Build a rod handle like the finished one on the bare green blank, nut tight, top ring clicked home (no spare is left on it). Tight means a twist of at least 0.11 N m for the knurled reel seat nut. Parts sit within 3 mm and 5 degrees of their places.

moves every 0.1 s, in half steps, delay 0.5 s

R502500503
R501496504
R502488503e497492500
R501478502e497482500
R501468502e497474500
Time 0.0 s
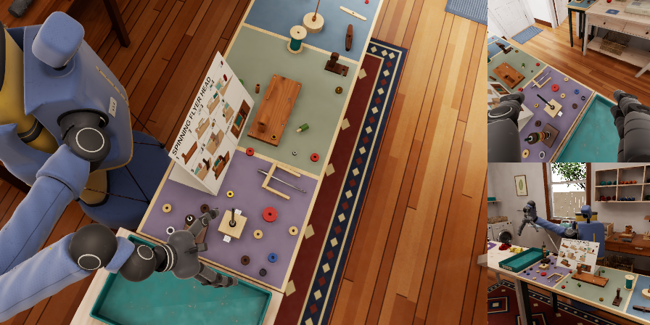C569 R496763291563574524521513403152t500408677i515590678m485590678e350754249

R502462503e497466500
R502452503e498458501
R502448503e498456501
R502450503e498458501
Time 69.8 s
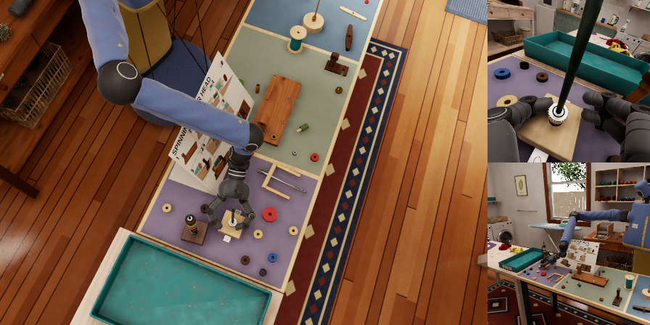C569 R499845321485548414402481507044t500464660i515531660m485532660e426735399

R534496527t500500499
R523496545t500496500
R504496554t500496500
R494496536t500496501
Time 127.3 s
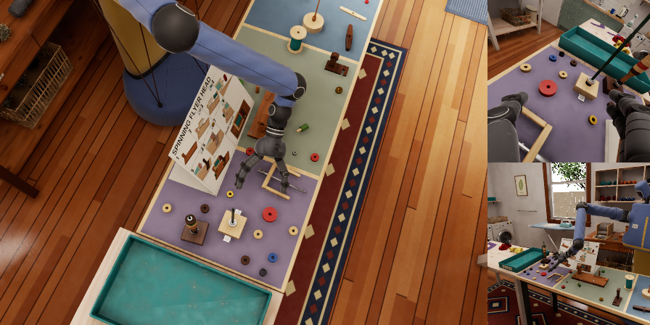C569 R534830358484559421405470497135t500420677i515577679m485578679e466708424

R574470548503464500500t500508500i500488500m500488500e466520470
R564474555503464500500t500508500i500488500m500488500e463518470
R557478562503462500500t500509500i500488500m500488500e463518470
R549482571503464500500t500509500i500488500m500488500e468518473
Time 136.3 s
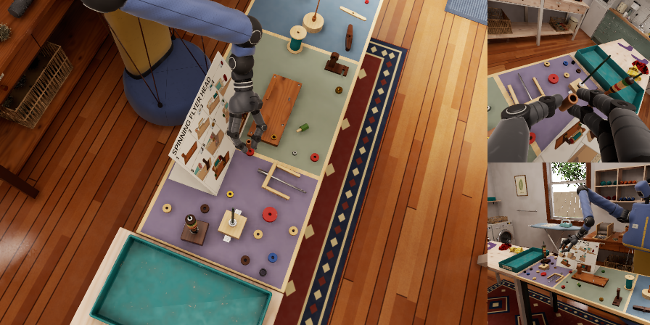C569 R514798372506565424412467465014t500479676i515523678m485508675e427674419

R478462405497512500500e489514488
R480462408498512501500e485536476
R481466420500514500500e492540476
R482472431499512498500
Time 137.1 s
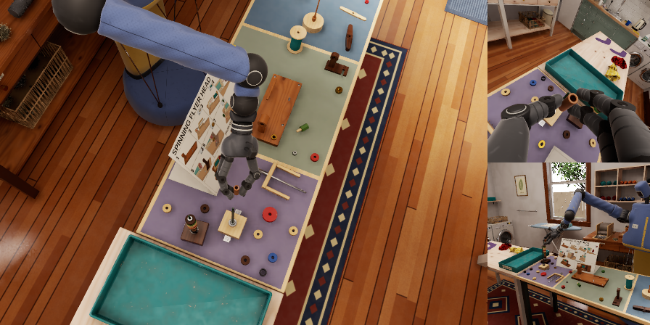C569 R505784333490565425407467483014t500479676i515523678m485508675e417681412

R500496503498500501500
hold
hold
hold
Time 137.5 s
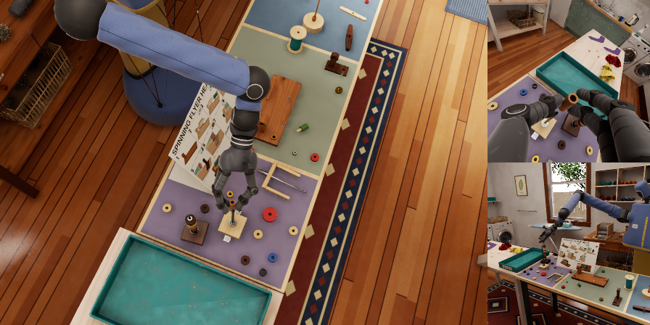C569 R503781325487565425406468488014t500479676i515523678m485508675e418682412

hold
hold
hold
R500508510
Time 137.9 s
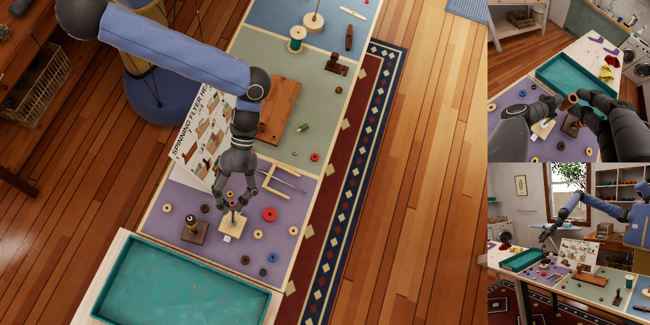C569 R503781324487564425406467488014t500479676i515523678m485508675e418682412

R502522513
R502530513
R503528510
R500522507
R499520506
R498524504
R500532503
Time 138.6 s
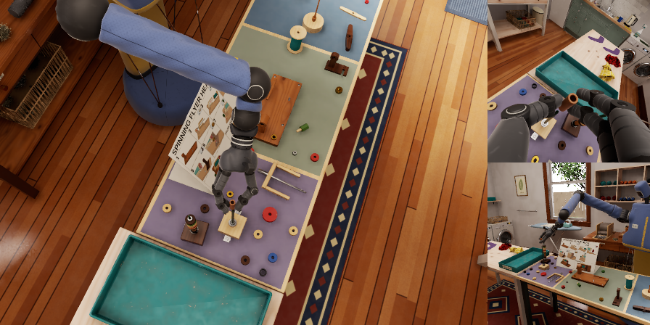C569 R504786326487564425406467488014t500479676i515523678m485508675e419684411

R500536503
R500538503
R500542503e507540485
R500548503e501558477
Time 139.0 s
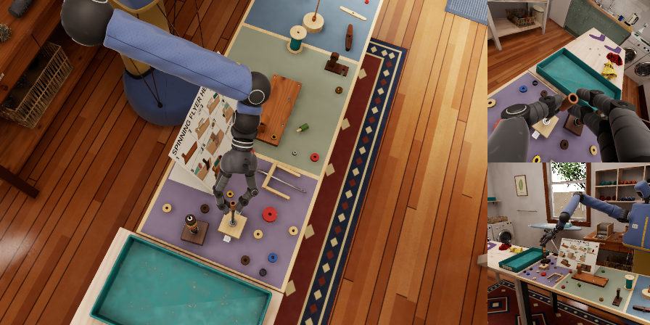C569 R504791327487564425406467488014t500479676i515523678m485508675e420686410

R498560504
R498568504
R501570504t500502501m500497500e515554487
R499572506t500503501m500495500e504576478
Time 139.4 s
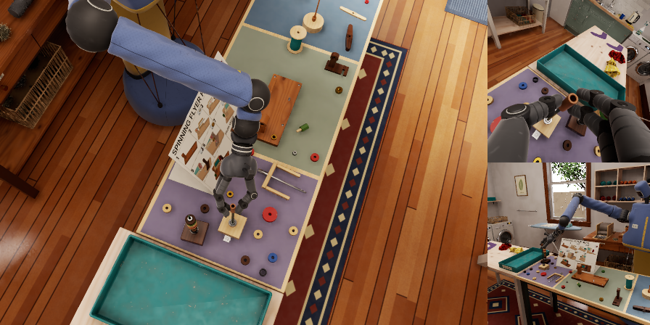C569 R504800327487564425406467488014t500479676i515523678m485508675e422692408

R498572504t500505501m500492499
R497570502t500507499m500489497
R501556504t500510497m500488495
R502544503t500512494m500487493e504546492
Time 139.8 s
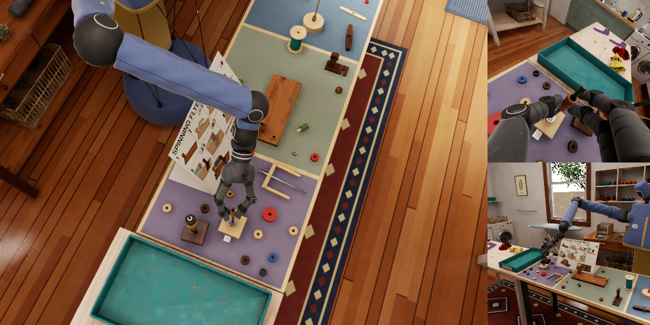C569 R504814327486564425406467489015t500478676i515523678m485509675e424703405

R500532503e497548490
R498518501e491538491
R500506503t500502499m500497498e496524495
Rt500504499m500496497
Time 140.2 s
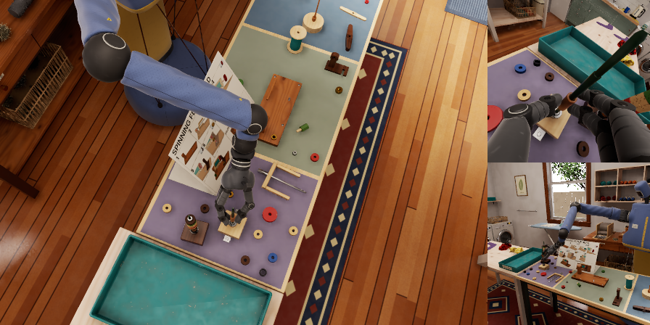C569 R504830327486564425406467489015t500477679i515523678m485508677e426714402

Rt500505498m500494496
Rt500508498m500491495
Rt500506498m500493496
Rt500502499m500498499
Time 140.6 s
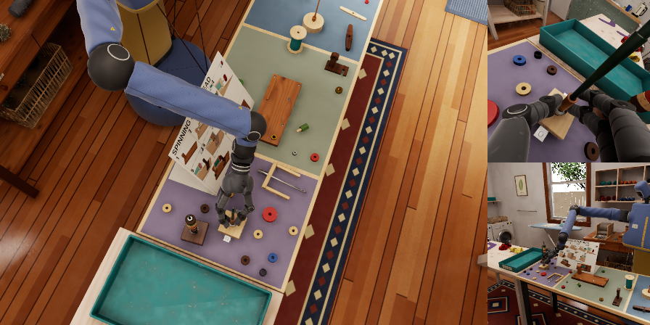C569 R504836327487565425406467488015t500478677i515523678m485508677e425721401

Rt500499500i500501500m500501501
Rt500497500i500503500m500502501
Rt500496500i500504500m500503500
Rt500495500i500505500m500504500
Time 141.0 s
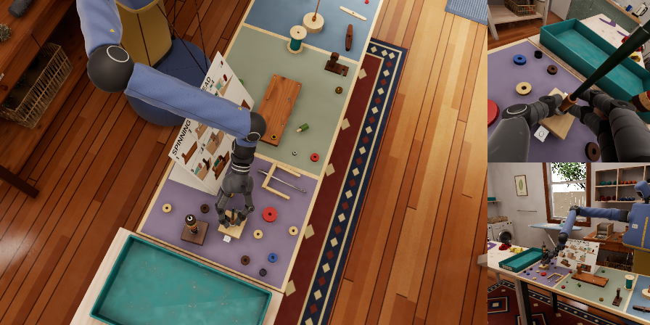C569 R504837327487564425406467488015t500478677i515523678m485509676e424721401

Rt500496500i500505500m500513501
Ri500501500m500513501
Rt500499499i500499500m500511501
hold
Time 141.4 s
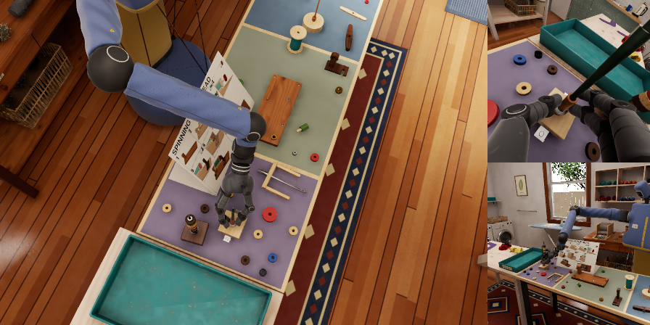C569 R504837327487564425406467488020t500475677i515525678m485511676e424721401

R499494506
R500484510
R502470520
R506464543
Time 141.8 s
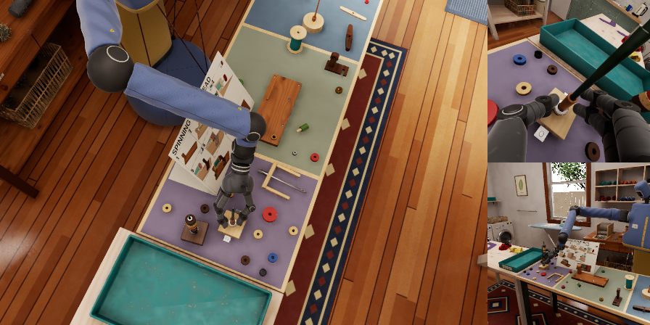C569 R504837327487564425406467488032t500471677i515528678m485523677e424721401

R509458560
R503436555
R492414540
R485398523499500498500
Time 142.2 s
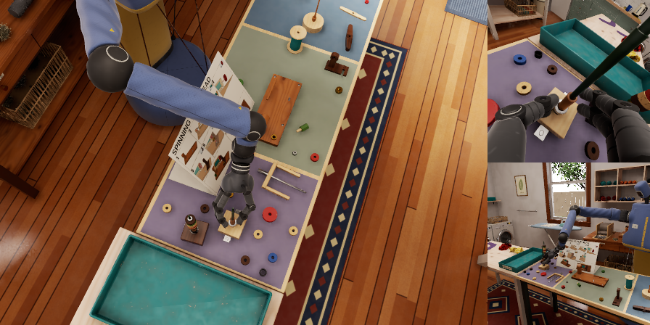C569 R504834329487564425406467488033t500471676i515527678m485526678e424719401

R482394513e464450504
R484394505499502498500e474440512
R489394498e483434517
R509402481497500500500e505426528
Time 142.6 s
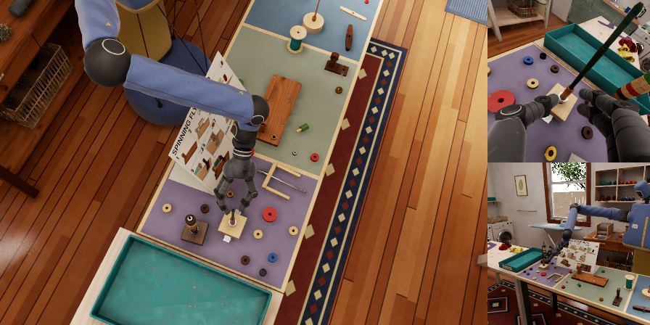C569 R505824338487564424406467488033t500471676i515527678m485526678e421711402

R530412463e523442528
R552436445e540482518
R561464434499500498500e553514509
R565492426e560540501
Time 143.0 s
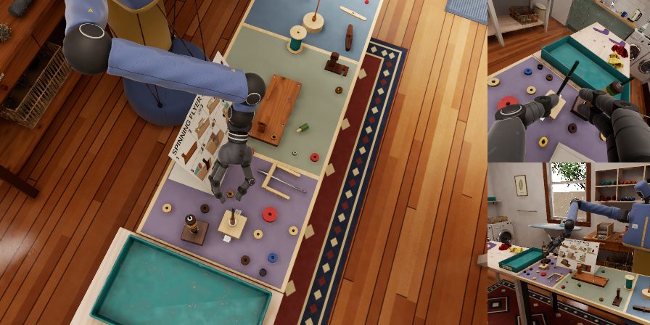C569 R501802340489564424406469488033t500471676i515527678m485526678e414697404

R562510426e560554498
R551538431
R542560438496498498500
R529578447e539584489
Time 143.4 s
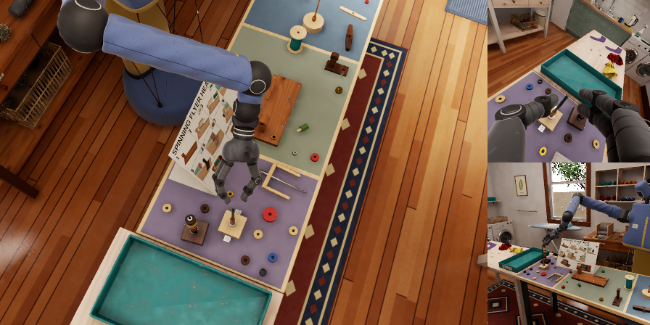C569 R511786328489563424406469488033t500471676i515527678m485526678e422690409

R519586454e520604480
R513594456498498497500e519606482
R510594459e519604486
R514592461e525602494
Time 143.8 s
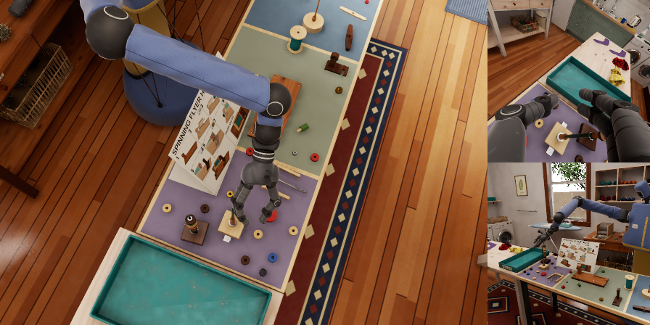C569 R523793312489563423405469489033t500471676i515527678m485526678e435701409

R512594459e538594505
R512596459496498498500e545590512
R511592460e547588520
R508582467
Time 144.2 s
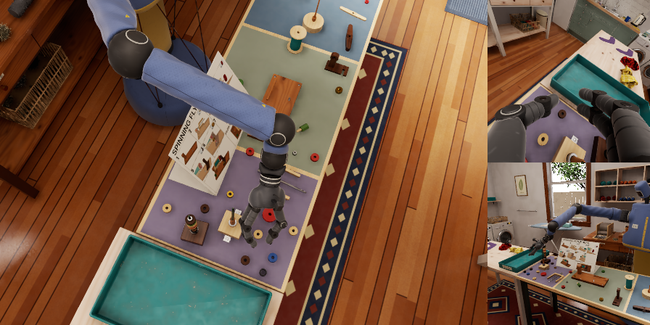C569 R527813302490563423405470489033t500471676i515527678m485526678e440721406

R506568474
R502550486
R500534497
R500516503
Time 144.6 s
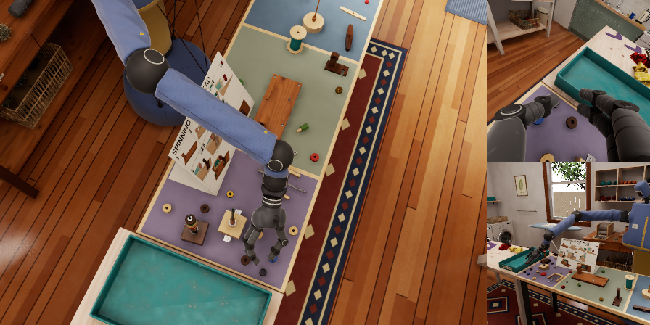C569 R530833292490562422405471489033t500471676i515527678m485526678e449738409

hold
hold
hold
hold
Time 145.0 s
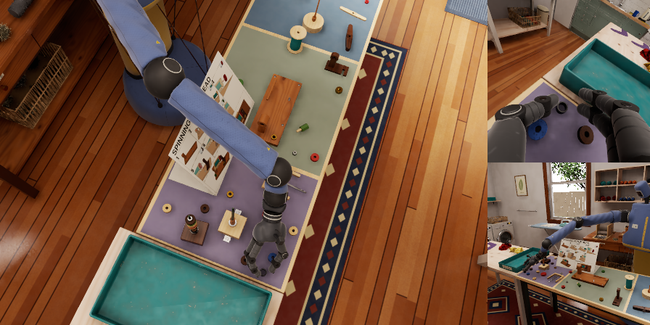C569 R531845287490562422405471488033t500471676i515527678m485526678e455749412

R497498502t500501500i500499500
R496502501t500509498i500494499m500494499
R497504500t500502500i500499500m500499500
R497504500t500509497i500492498m500492498
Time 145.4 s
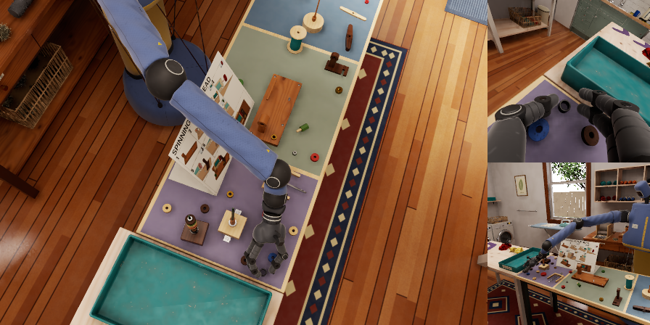C569 R531846287491562422405471488033t500471676i515527678m485526678e455749412

R498504501t500498501i500501501m500501501
R498504501t500506499i500495499m500496499
R500504503t500496502i500502501m500503501
R498506504m500502501
R498506504
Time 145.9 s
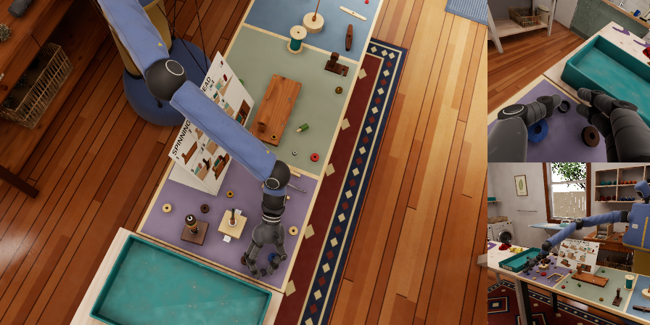C569 R531848287491562422405471488024t500477675i515523677m485523677e455751412

R498506504
R499506506
R498494504
hold
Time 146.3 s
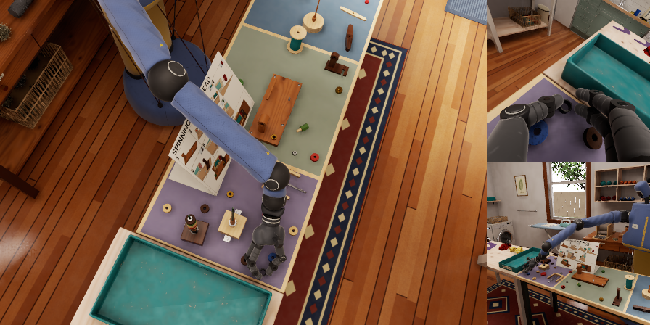C569 R531850286491562422405471488024t500476676i515522678m485523677e456753413

hold
hold
hold
hold
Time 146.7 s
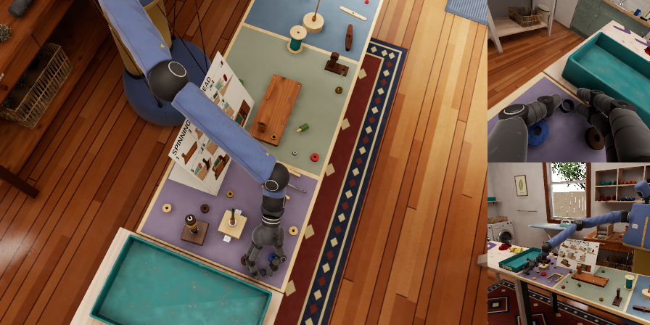C569 R531851286491562422405471488025t500476676i515523678m485524678e456753413

R499498506
R499500506
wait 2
Rt500505500m500492501
Rt500511500
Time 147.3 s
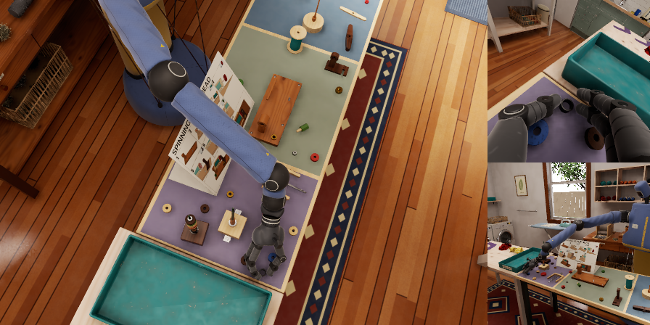C569 R531851286491562422405471488026t500475676i515523678m485524678e456753413

R498498504500500500500m500491500
Rm500490499
Rm500488498
hold
hold
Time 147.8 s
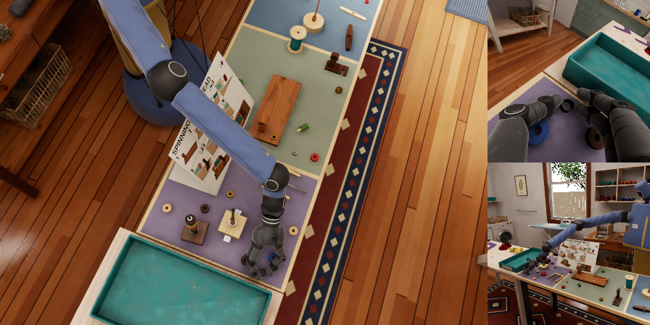C569 R531851286491562422405471488019t500480677i515523678m485521680e456753413

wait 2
R498484504
R501466504
R505442506
R509422513
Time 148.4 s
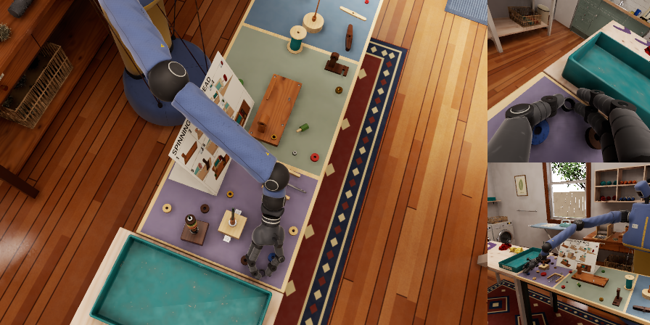C569 R531851286491562422405471488018t500481678i515523678m485520681e456753413

R515406521500502500500
R514400527500504500500
R499400533
R477404536
R456410539500502500500
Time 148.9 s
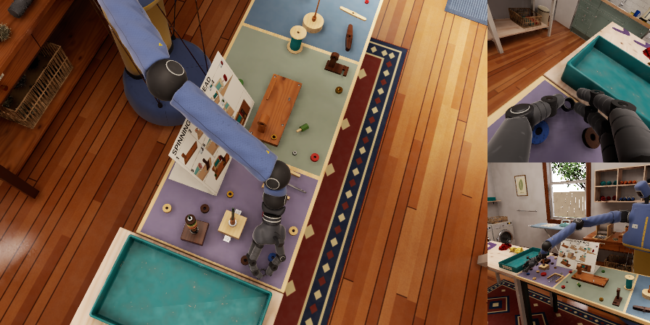C569 R532843287491562422405471488018t500481678i515523678m485520682e454746411

R443414541
R439418542
R439420542503504500500
R442422542
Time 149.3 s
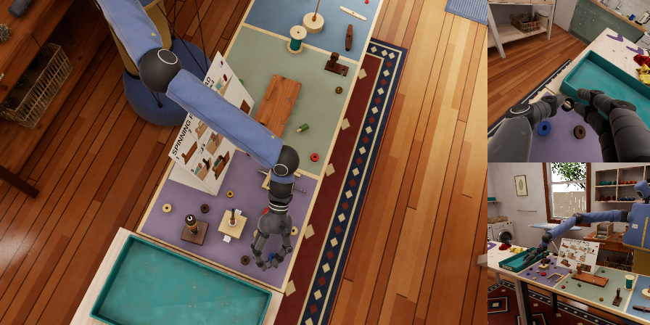C569 R533822293490561422405472490018t500481678i515523678m485520682e448730408

R444422548
R446432561501504502500
R453444576e464450504
R467466578501504502500e487446512
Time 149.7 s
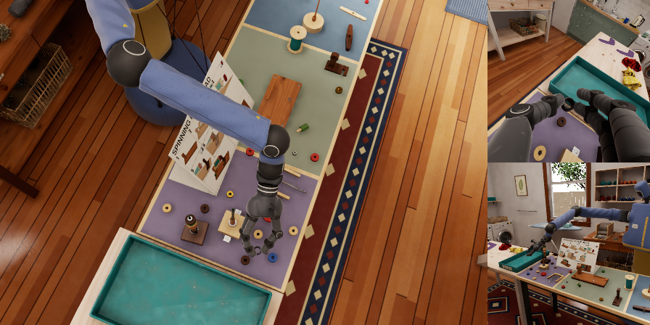C569 R521804301490561422405472490018t500481678i515523678m485520682e430716403

R479480574501506502500e505452516
R488492558e516460518
R493498537501504502500
R497498520
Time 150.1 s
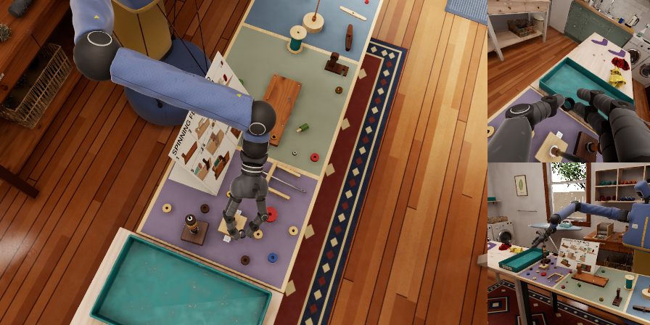C569 R510790313489562422404472491018t500481678i515523678m485520682e416704402

R499498508
hold
hold
R503510508
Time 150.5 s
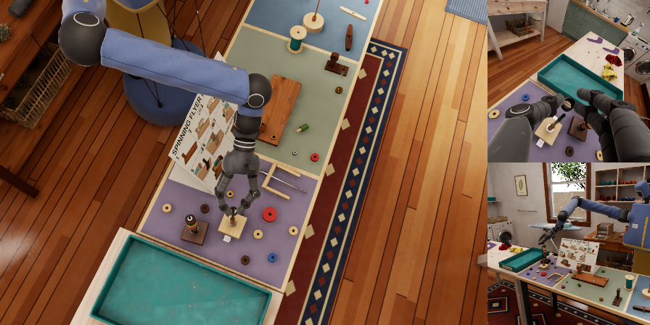C569 R505786327487562422404472493018t500481678i515523678m485520682e416695405

R505526511
R503544508
R501554504
R500562503
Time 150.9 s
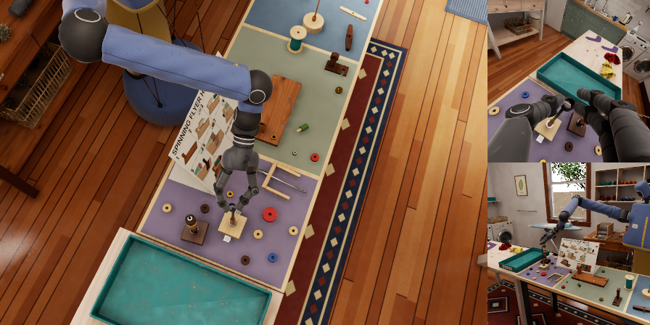C569 R505786327487562423404472494018t500481678i515523678m485520682e416695406

R498566504
R498572504e520540493
R500574503
R500570503
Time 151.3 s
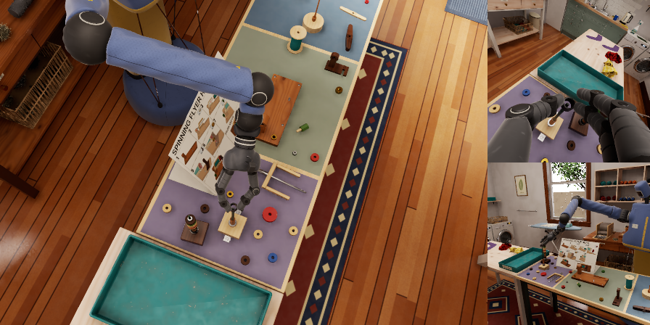C569 R506796328486562423404472494018t500481678i515523678m485520682e419699404

R501564504
R501548504
R500534503
R500522503
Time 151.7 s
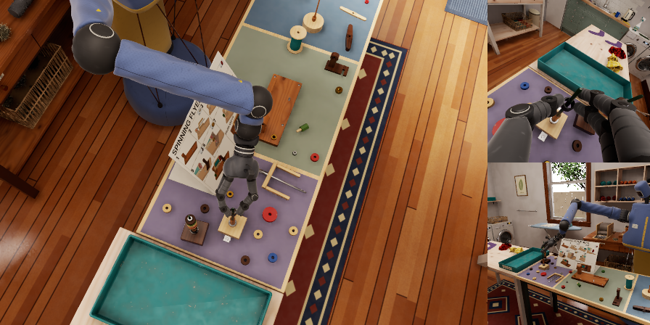C569 R506810328486562423404472494018t500481678i515523678m485520682e423707403

R498520504
R500524503
R500532503
R501538504
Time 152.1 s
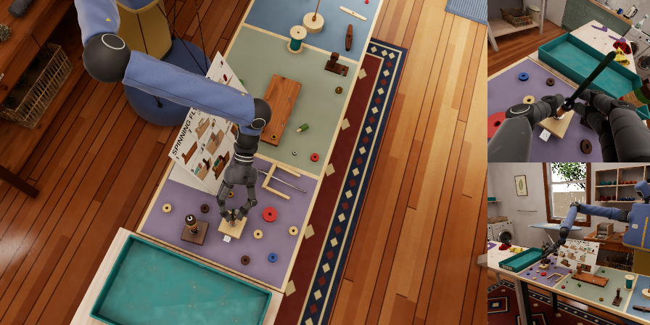C569 R506823328486562423404472494018t500481678i515523678m485520682e425713402

R501540504
R501532504
R500522503
hold
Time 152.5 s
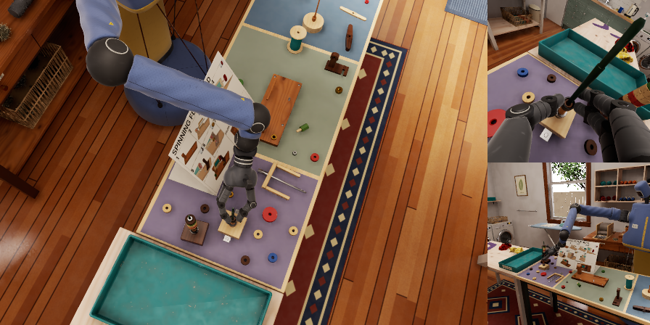C569 R506830328486562423404472494018t500481678i515523678m485520682e426717402

Rt500503499m500488496
hold
R498500501
Rt500502500m500491498
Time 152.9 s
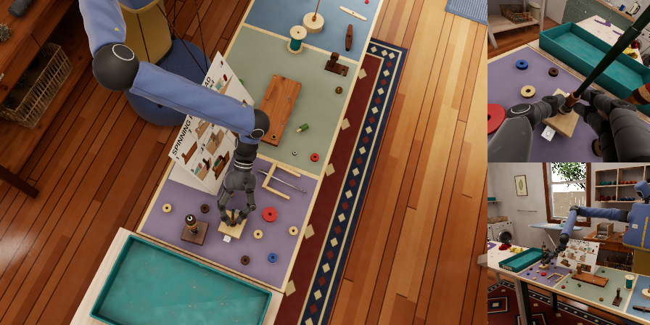C569 R506837328487562423404472494016t500483677i515524678m485520682e428722402

Rt500501500m500497499
Rt500499500i500501500m500501500
Rt500498499i500503500m500503500
Rt500497500i500504500m500503500
Rt500496500i500505500m500504500
